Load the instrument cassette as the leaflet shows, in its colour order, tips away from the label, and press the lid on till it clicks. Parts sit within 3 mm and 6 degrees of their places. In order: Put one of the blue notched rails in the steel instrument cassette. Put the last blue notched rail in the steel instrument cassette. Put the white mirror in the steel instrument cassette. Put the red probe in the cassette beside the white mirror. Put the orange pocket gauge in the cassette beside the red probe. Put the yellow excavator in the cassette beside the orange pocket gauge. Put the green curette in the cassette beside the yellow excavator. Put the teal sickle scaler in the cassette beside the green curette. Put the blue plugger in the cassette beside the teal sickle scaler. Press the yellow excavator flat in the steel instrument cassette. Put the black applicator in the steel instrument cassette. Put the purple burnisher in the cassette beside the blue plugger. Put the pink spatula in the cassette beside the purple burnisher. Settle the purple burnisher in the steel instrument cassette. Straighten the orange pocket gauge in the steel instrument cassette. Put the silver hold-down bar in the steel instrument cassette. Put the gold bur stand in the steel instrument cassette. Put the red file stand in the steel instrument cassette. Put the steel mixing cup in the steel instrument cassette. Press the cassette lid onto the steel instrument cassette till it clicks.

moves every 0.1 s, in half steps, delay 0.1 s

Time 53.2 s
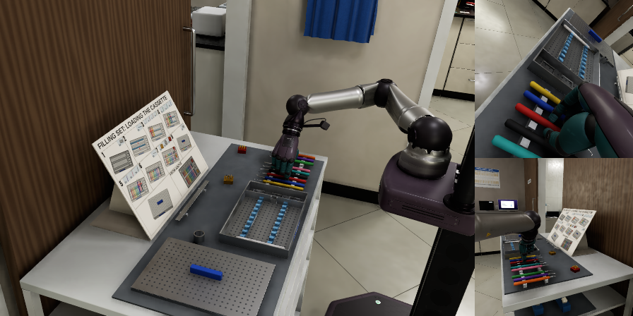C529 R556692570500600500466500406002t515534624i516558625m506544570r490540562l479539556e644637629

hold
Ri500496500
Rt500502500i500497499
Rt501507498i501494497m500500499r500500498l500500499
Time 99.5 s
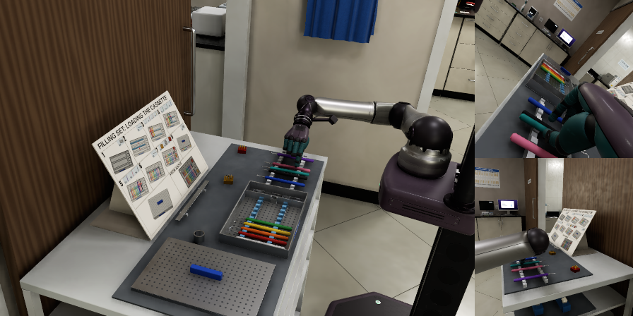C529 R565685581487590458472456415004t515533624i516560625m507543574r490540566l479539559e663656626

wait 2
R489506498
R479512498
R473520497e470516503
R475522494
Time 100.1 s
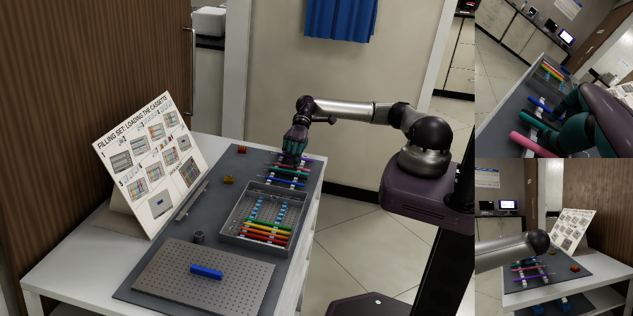C529 R563686581487590458472456414004t515533624i516560625m507543574r490540566l479539559e661657627

R482522491
R490518490
R497514492
R501508496
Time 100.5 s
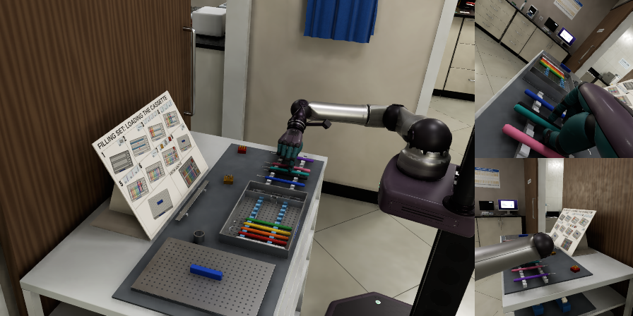C529 R559690580487590458472456414004t515533624i516560625m507543574r490540566l479539559e658659627

hold
hold
Rt500505500
hold
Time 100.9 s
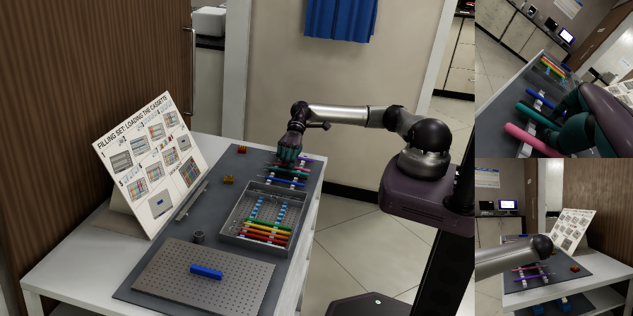C529 R560690580487590458472456415003t515534624i515561625m507543574r490540566l479539559e658659627

Rt500505500
Rt500505500
Rt500502499i500497499
Rt501506498i501493498m500500498r500500498l500500499
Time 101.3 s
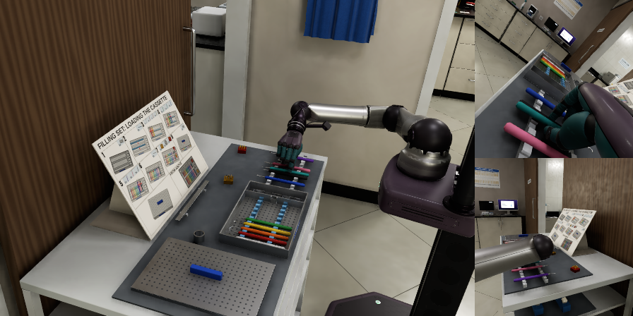C529 R560691580487590458472456415000t515538625i515561625m507543574r490540566l479539559e658659627

R500488498i501492498m500500497r500500497l500500497
R499470496m500500497
R494454479t501506498i501493498m500500497r500500497l501500497
R484452446t501508497i501492497m500500497r500500497l501501498
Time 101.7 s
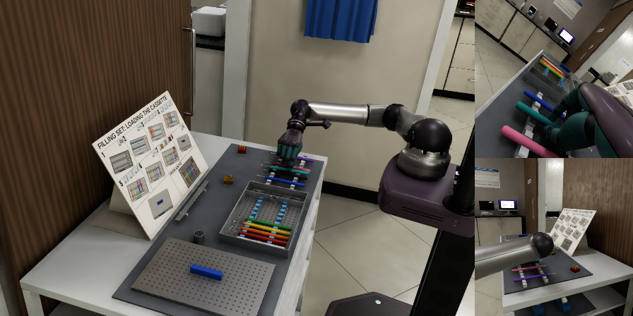C529 R559687579487590458472456414000t515538624i516559625m507543571r491540563l479539556e658657627

R475464413t501510497i502491497m500500497l501501498e464488504
R466478388498500502500t501511496i502490497m500500497r500500497l500500498
R464492376m500500497l500500498
R461498371498502502500
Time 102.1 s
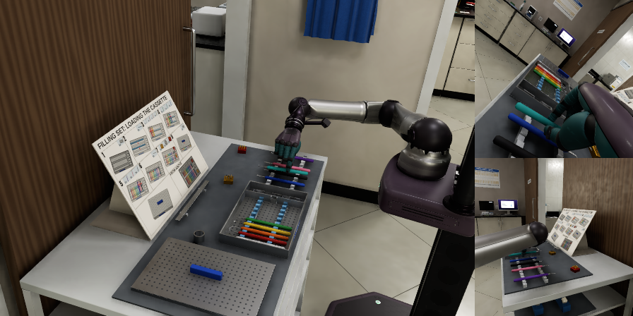C529 R554682562487590458472456415000t515539624i516559625m507544567r491540559l479540554e651655628

R461498369m500500497r499501498l500501498e424496497
R461498369
R461498369498502502500
R463500370498504502500i501489496m500501499r500501499l500501499
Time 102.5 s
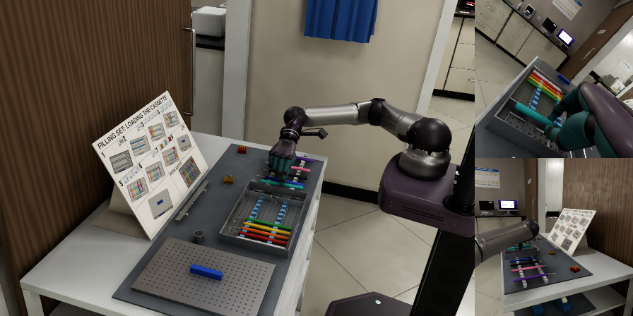C529 R547682540487590458472456415000t515539624i516559625m507544564r490541558l479541552e637653627

R464500372e403480480
R464500374
R467504390498502502500m500501499r500501499
R475516415
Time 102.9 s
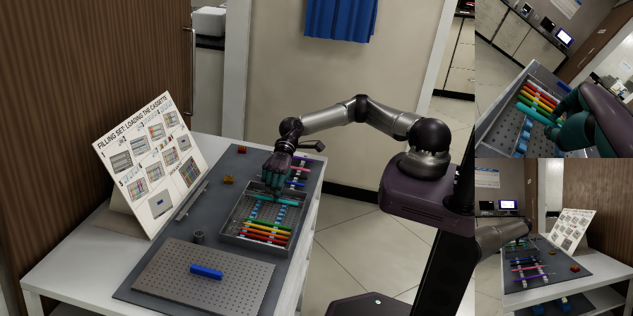C529 R541682519486589458471455415000t515539624i516559625m507545563r490542557l478541551e620649623

R485522448
hold
hold
hold
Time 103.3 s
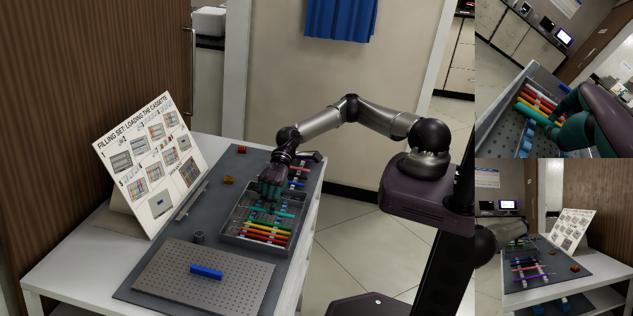C529 R539685512485589457471455416000t515539624i516559625m507545563r490542556l478541551e614649621

hold
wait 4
R503510504489502504500
R503520506479502508500
R503526506473502509500
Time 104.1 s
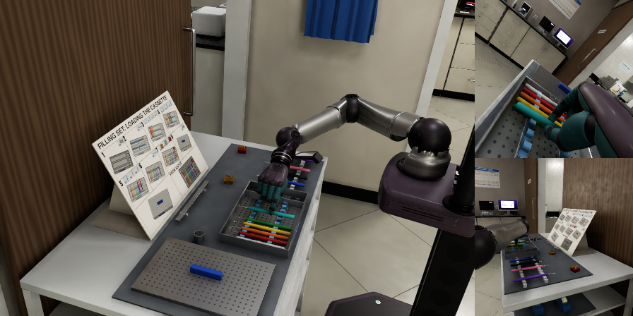C529 R539686513484588455471452417000t515539624i516559625m507545563r490542556l478541551e617655621

R503524504477502506500
R504520501e523552492
R504516499e510516498
R502510500498500500500e500496502
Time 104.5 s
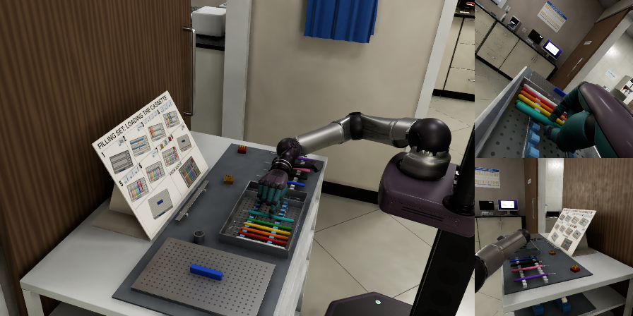C529 R539690513480581444472441424000t515539624i516559625m507545563r490542556l478541551e622666620

hold
hold
hold
hold
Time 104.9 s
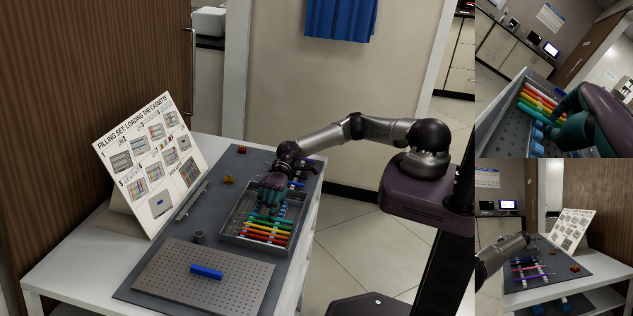C529 R539691513480580444472441425000t515539624i516559625m507545563r490542556l478541551e622666620

R502498502t501505499i501495499
R502496502t500499500i500499500
R503494504t500498500i500502500
R503492504t500496500i500504500
R505478503
R505464507t500495500i499501500m500499503r500499502l500499501
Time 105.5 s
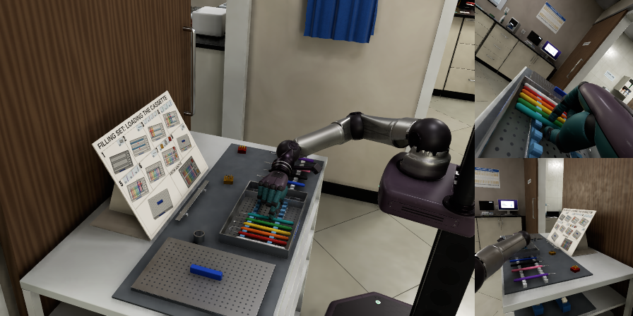C529 R539690513480580444472441425003t515536624i516562625m507545563r490542556l478541551e622665620

R513456528510500498500t500496500m500499504r500499504l500499503
R523458553519500495500m499499508l501497504
R534468581531500491500t500498500i501500500m499500505r500499506l501499505
R542482598536498488500i500501500m499500504e548396530
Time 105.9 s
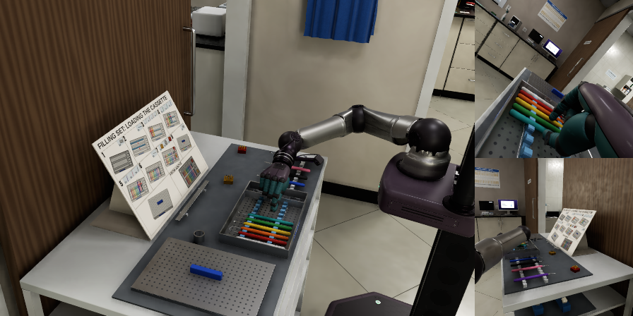C529 R541684519482584450471446421007t515531624i515563625m506544569r490541560l479539555e625652624

R545492608540498485500m500500502r500500504l500500503e555400525
R546496610540498485500i499500500m500500502r500500502
R546496610542500485500m500500502r500500502l500500502
R545496608542500485500m500500502
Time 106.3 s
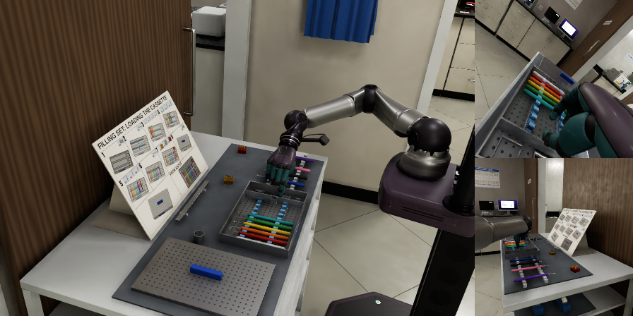C529 R549683538489595470468468411008t515531624i515564625m506544571r490540565l479539558e635636628

R545496606540500485500m500500502
R542500600538498485500m500500502e538428495
R534510579530498489500
R524520555521498492500
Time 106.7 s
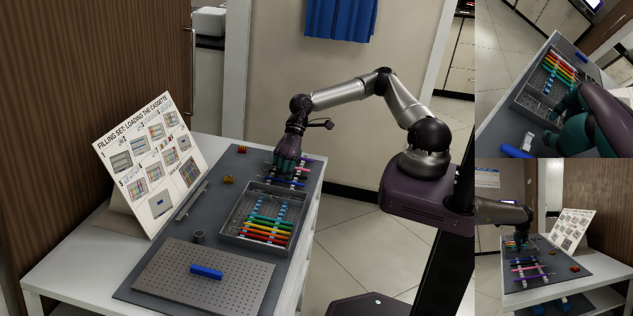C529 R556683557497600493466492406008t515531624i515564625m506544574r490540566l479539559e642622628

R513518528511500496500
hold
R502502502
hold
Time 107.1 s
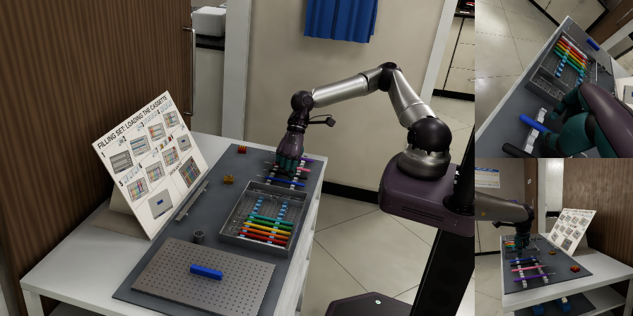C529 R558685563500600500467499406008t515531624i515564625m506544574r490540566l479539559e643621628

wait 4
R502500498
hold
hold
R492504501t501502500i501497499
R483512505t501506499i501493498m500500498r500500498l500500499
R477518508t500501500i500498500m499500500r499500500l501500500
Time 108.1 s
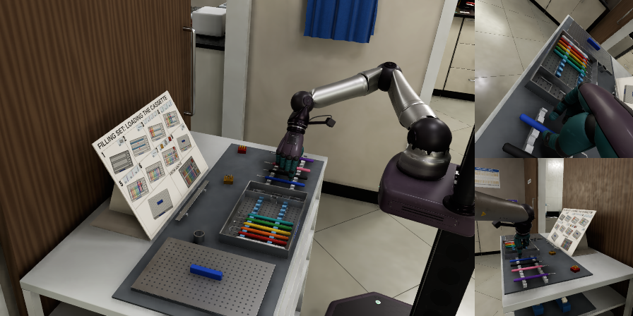C529 R558686563500600500467500406006t515531624i516562625m506544574r490540566l479539559e642621628

R479524508t500504499i500496499m500500499r500500499l500500499
R487524506t500499501i500502501m500500501r500500501l500500501
R494524503t500502500i500499500
R500516500502500500500t500497501i500503501
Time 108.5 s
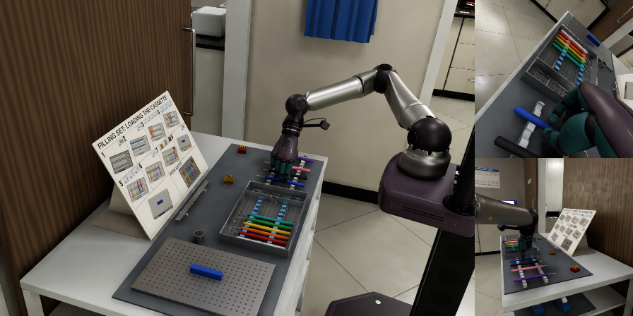C529 R554690564500600500467500406002t515534624i516559625m506544573r490540565l478539559e639624628

Rt500499500i500501500
hold
hold
hold
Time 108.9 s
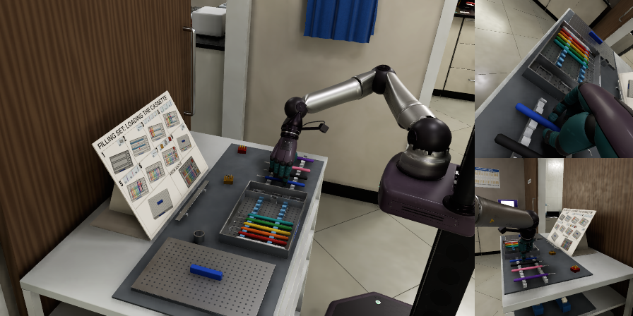C529 R554692564500600500467500406004t515533624i516560625m506544574r490540566l478539560e639624628

Rt500504500i500497500
hold
Rt500504500
Rt500501500i499500500
Rt500505498i500496498m500500499r500500499l501500499
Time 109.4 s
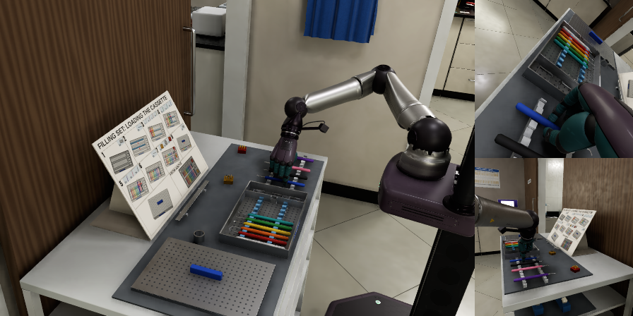C529 R554692564500600500467500406001t515535624i516559625m506544574r490540566l478539560e639623628

Rt501509497i502491497m500500497r500500497l501500497
R502486500t501510496i502490496
R502464500m500500497r500500497l501500497e502492498
R495448481498500500500i501491497m500500497r500500497l501500498
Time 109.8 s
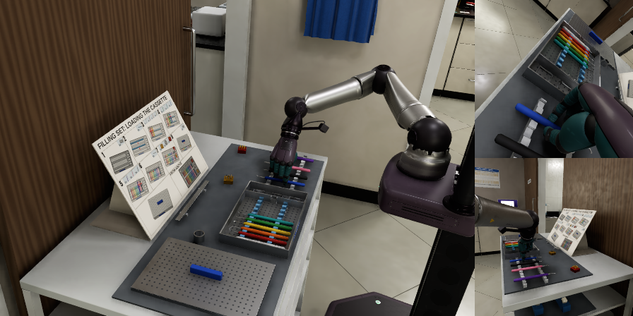C529 R554691564500600500467500406000t515537624i516558624m506544571r490540563l479539557e639623627

R486448446m500500497l500500498
R474460409496498501500m500500497r500500497l500500498
R467476380
R462490366496500503500m500500497r500501497l500501498e403480470
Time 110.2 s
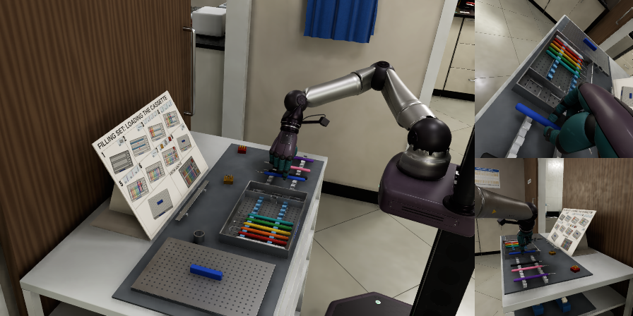C529 R551683555500600499467499406000t515537623i516558625m506544568r490540560l479539554e631618625

R464496362496500503500
R464498364495500505500
R462498366m500500497r499501498l500501498
R467506382494500503500
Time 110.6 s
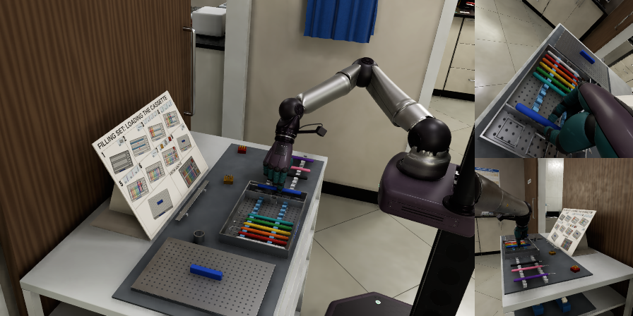C529 R545682532499600497467497406000t515537623i516558625m506544566r490541558l479540553e613614617

R476518409e428502460
R486524444496500503500m500501499r500502499l500501499
hold
hold
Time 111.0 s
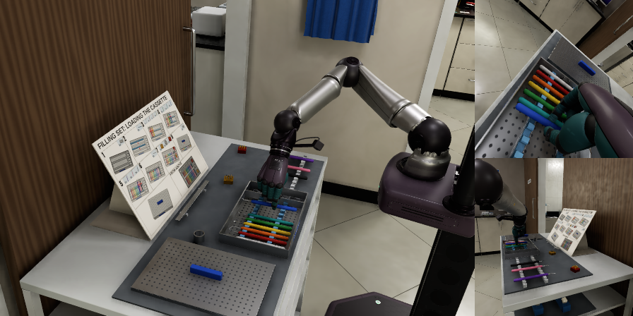C529 R540685517498600495468495406000t515537623i516558625m506545563r490542556l478542551e603614611

R502500500
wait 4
R502498502
R503498504
hold
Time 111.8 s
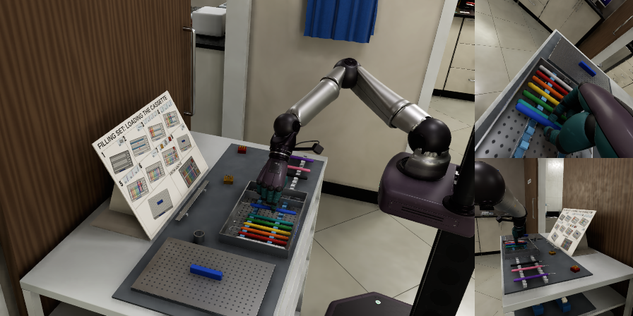C529 R540686516497600495467494406000t515537623i516558625m506545563r490543556l478542551e603614611

hold
hold
R504510499500502500500
R504522499
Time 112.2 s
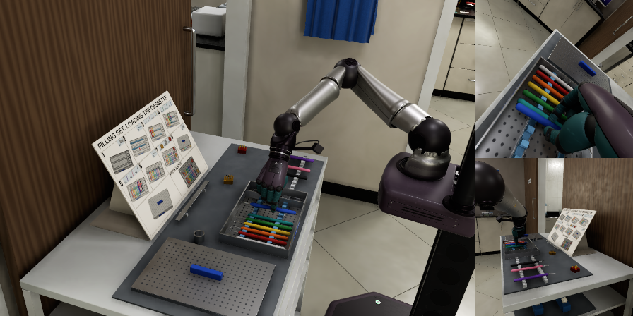C529 R540686517497600495467494406000t515537623i516558625m506545563r490543556l478542551e603614612

R504528499500502500500
R502524500
hold
hold
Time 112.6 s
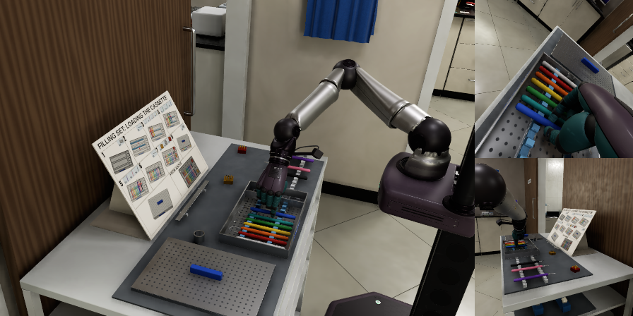C529 R540690516498600495466494406000t515537623i516558625m506545563r490543556l478542551e602616611

hold
hold
R502498500510502498500
R502498498518502497500
R501496496523502494500
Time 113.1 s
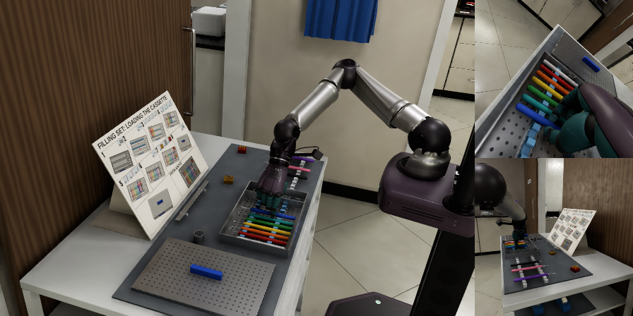C529 R540690517498600499466499406000t515537623i516558625m506545563r490543556l478542551e601612609

R499496496523502494500
R500496498517500495500
R502498500510500498500
hold
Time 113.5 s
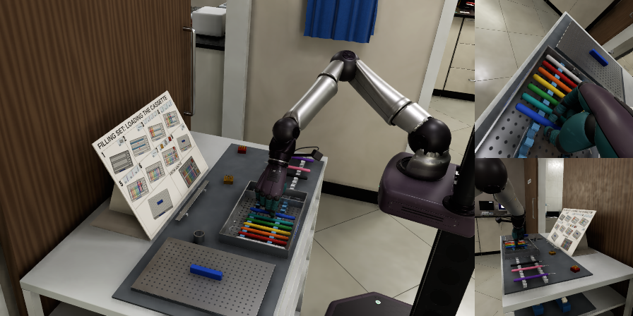C529 R540690516501599510465510407000t515537623i516558625m506545563r490543556l478542551e597605603

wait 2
R502498500
Rt501507498i501493498
R502498502t500502499i500498499
R502498502498500498500t500499500i500501500
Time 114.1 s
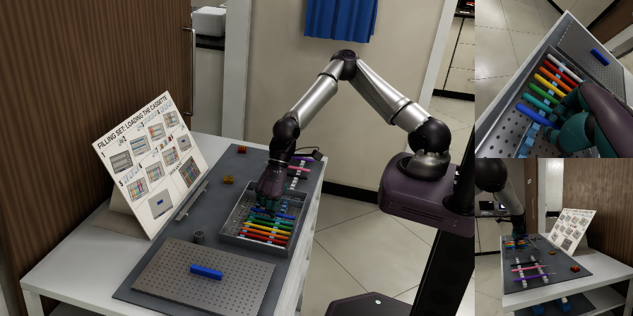C529 R540690516501599510465510407000t515537623i516558625m506545563r490543556l478542551e597605603

R503498504t500499500i500501500
R503496504i500501500
R502482498502498500500
R498468486506498499500
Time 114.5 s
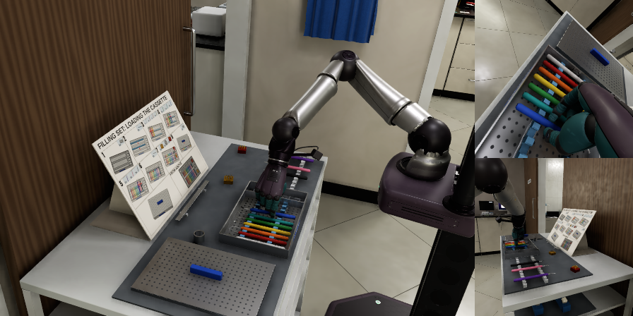C529 R540690517502600509466510407002t515535624i516559625m506545563r490543556l478542551e598605604

R486468456515498493500t500499500m500500501r500499501l500500501e458472444
R475478427525498490500t500498500i500501500m500498504r500498504l500498504e429472407
R470490412528496487500t500497501i499502501m500497506l501497504
R473498415527496489500m500500505r500499507l501499503
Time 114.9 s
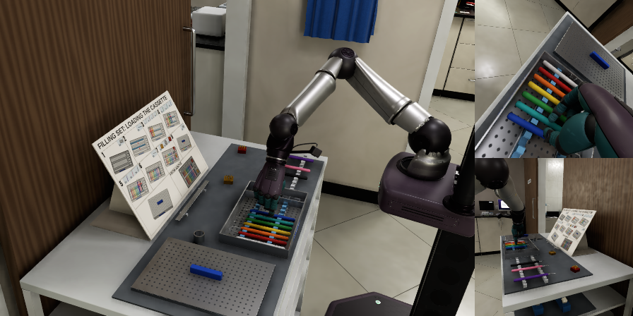C529 R538685509506598519468520408003t515534624i516560625m507544565r490541558l478541553e588601591

R484508442519498493500m500500504r500499505l501498503
R493518471t500499500r500499504l501498503
R499520494504500499500m500500502r500500502l501499503
R503516504m500500502r500500502
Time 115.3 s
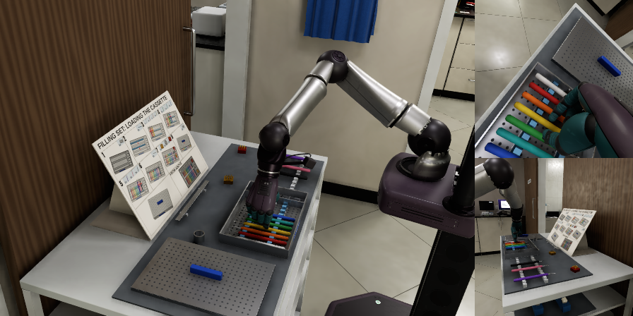C529 R535687500510595529470531410006t515532624i515562626m507543570r490540564l479538557e582601580

Rm500500502
Rm500500502r500500501l500500501
Ri500501500m500500502
Rm500500502
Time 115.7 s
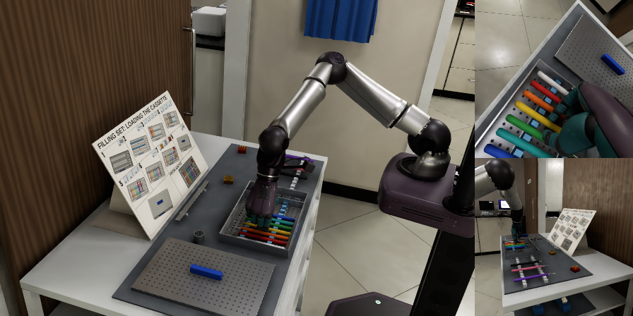C529 R535689501510595529470531410006t515532624i515562626m507543573r490540566l479538559e581601580

Rl500501501
hold
hold
R505500503
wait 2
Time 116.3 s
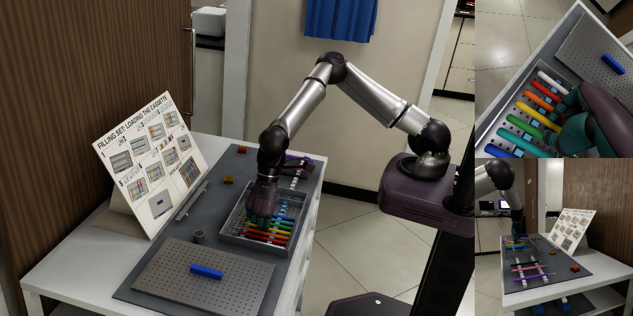C529 R535689501510595529470531410006t515532624i515562626m507543574r490540566l479539560e582601581

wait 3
R502498502
hold
R503498504
hold
R503496504
hold
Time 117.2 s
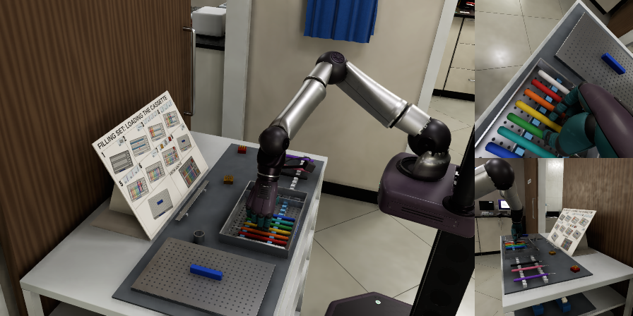C529 R535689501510595529470531410006t515532624i515563626m507543574r490540566l479539560e582601581

R502496502i500499499
R502496502
hold
Ri500499500
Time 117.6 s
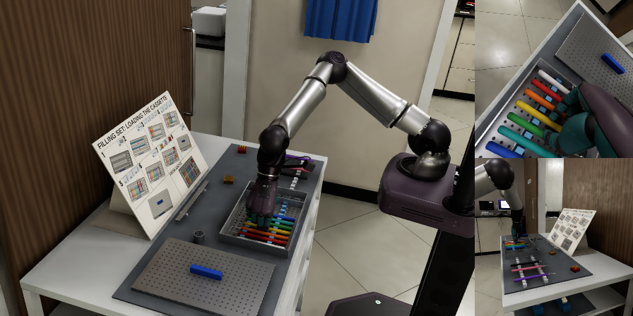C529 R535689502510595529470531410006t515532624i515562625m507543574r490540566l479539560e582601581

R504496499
R501494496i500500501
R498486486
R494482479
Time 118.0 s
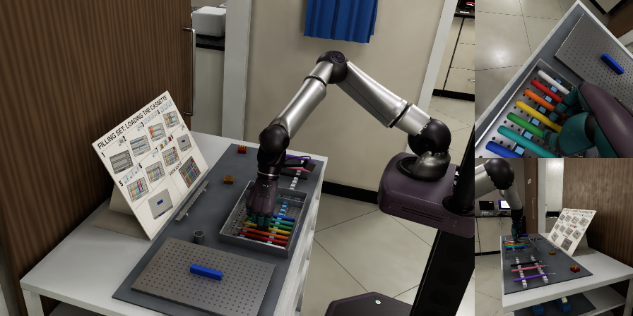C529 R535688501510595529470531410006t515532624i515562626m507543574r490540566l479539560e582600580

R493488471
R491500471
R494510479
R498514490
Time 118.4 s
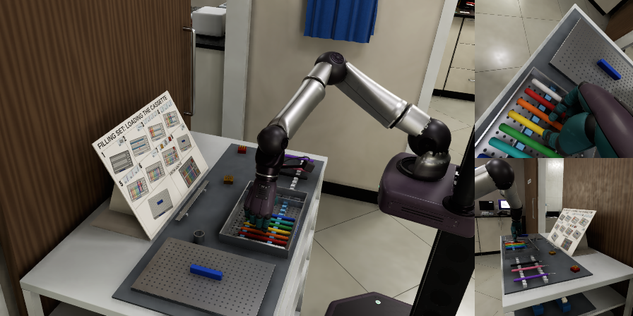C529 R533687496510595530470531410006t515532624i515562626m507543574r490540566l479539560e580601576

R502512498
hold
R502502502
hold
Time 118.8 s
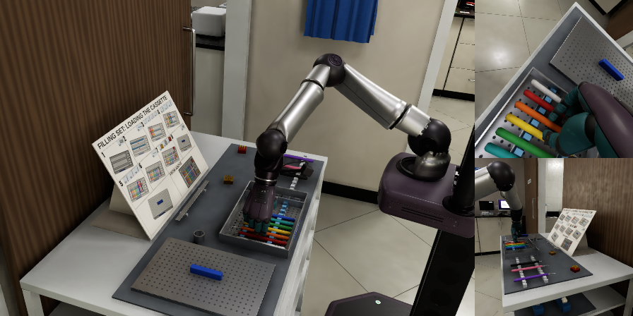C529 R533689496510595529470531410006t515532624i515562626m507543574r490540566l479539560e579601576

hold
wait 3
R504498501
R505498503
hold
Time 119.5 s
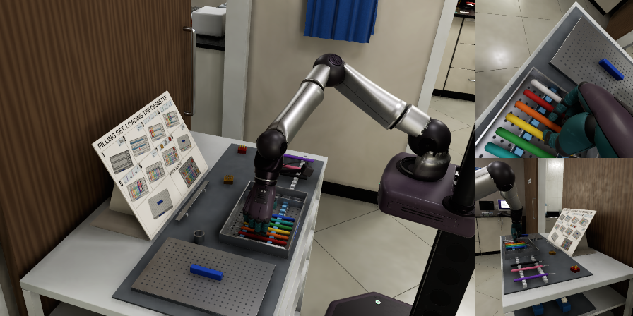C529 R533689496510595529470531410006t515532624i515562626m507543574r490540566l479539560e579601576

R503496504i500500499
hold
R503496504
R502496502e497508505
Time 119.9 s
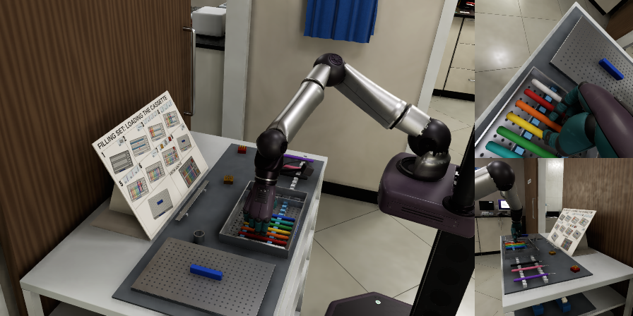C529 R533689496510595529470531410006t515532624i516563625m507543574r490540566l479539560e579601576

R502496502e497508505
Re496508503
R502498502
hold
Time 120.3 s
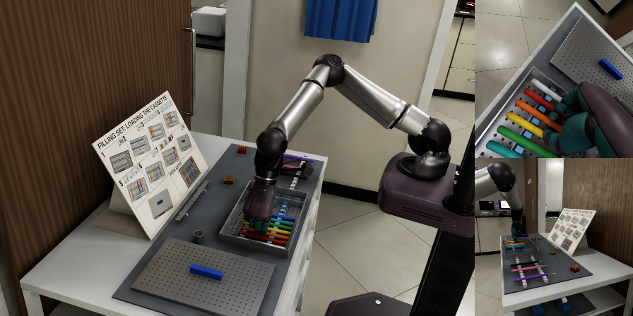C529 R533688496510595529470531410006t515532624i516562625m507543574r490540566l479539560e579602577

hold
R502496498
R501492496
R502478498
R505464505
R517464538502500500500
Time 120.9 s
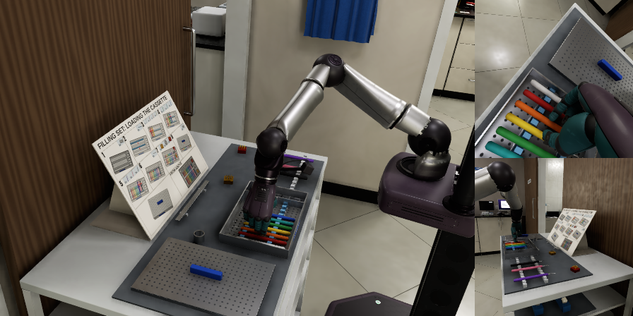C529 R533686496510595529470531410006t515532624i516562625m507543574r490540566l479539560e580601577

R531476574
R541490605504500497500e557480573
R547498618504500497500e567484582
R550498621506500497500e571488579
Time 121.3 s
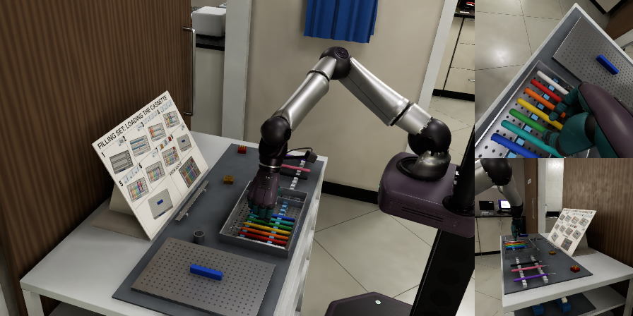C529 R537683508510595531470532410006t515532624i516562625m507543574r490540566l479539560e589597588

R550498621e578486576
R550498623506502499500e582488573
R550500621506502499500
R550500623
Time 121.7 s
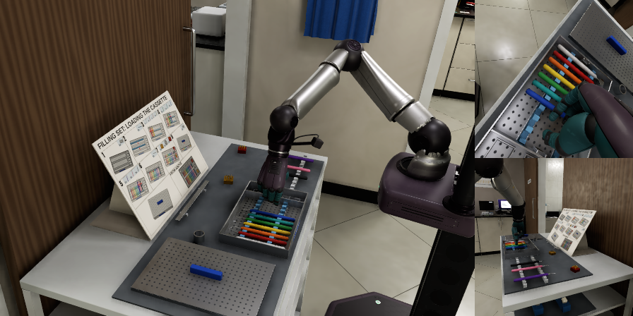C529 R545683529511594533470535411006t515532624i516562625m507543574r490540566l479539560e603594601

R550500621506500497500
R548498624506500497500e592500553
R548498622506500497500e592504549
R547500620506502499500e591506543
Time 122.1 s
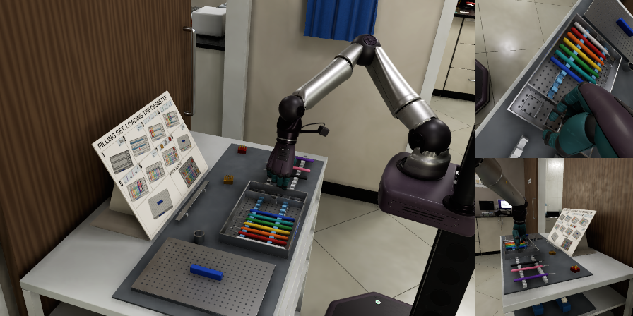C529 R553683550512593536470538412006t515532624i516562625m507543574r490540566l479539560e618594610

R546502612
R536514589504500499500
R525524561
R514522532502500498500
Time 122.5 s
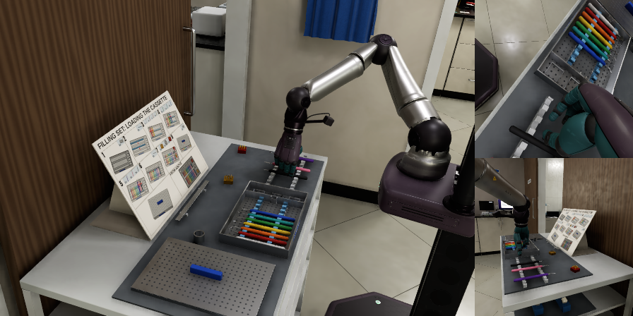C529 R560684568512592538470540413006t515532624i516562625m507543574r490540566l479539560e631595616

hold
hold
hold
hold
R495506505
